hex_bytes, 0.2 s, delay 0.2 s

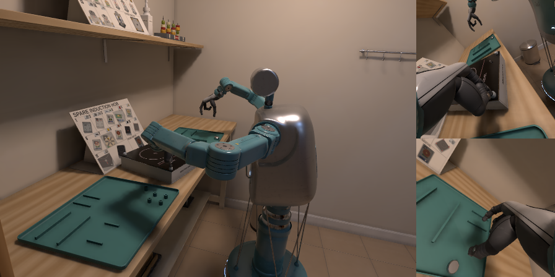R 19 357 1547, 0 100 0, -89 0 46, 44, tips 18 1 124, 24 84 125, 5 34 76. L -133 444 939, 12 98 14, 0 14 -99, 0, tips 21 -44 80, 18 -44 123, 6 -44 75. Base. Camera 529, 2 32 95, 100 -6 0

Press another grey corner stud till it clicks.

8008008008008008008C68008008008008008008008008008167E8759800800800FFF8008008007F17D380C800800800800800800
